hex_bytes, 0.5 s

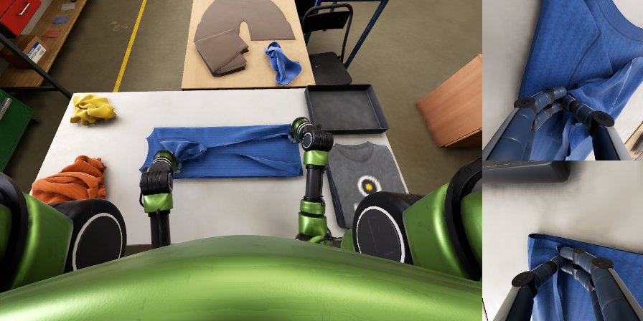R 230 716 439, -1 94 33, 22 33 -92, 0, tips 0 -3 145, 12 5 146, -12 3 146. L -266 707 295, -1 94 34, -28 -32 90, 0, tips 0 4 145, 12 -3 146, -12 -5 147. Base. Head -1 66. Camera 741, 0 92 40, 100 0 0

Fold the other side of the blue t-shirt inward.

82775079977C7D67E6FFF80080080080080080080080080076E9BD709884827800FFF800800800800800800800800800800800800800800
